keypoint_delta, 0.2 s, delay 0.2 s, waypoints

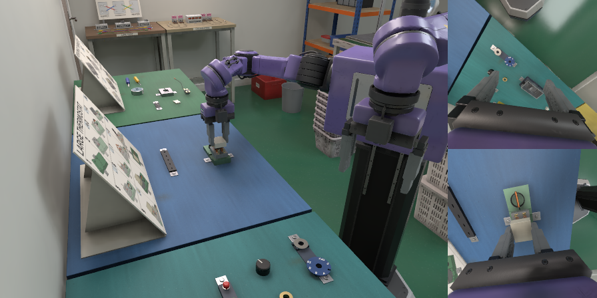R -26 504 966, 1 100 0, 94 -1 35, 37. L 255 327 493, 0 100 0, 77 0 -63, 94. Camera 1426, -1 49 87, 100 2 0

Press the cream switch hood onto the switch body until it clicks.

R500505500509500506491500498 L500500500
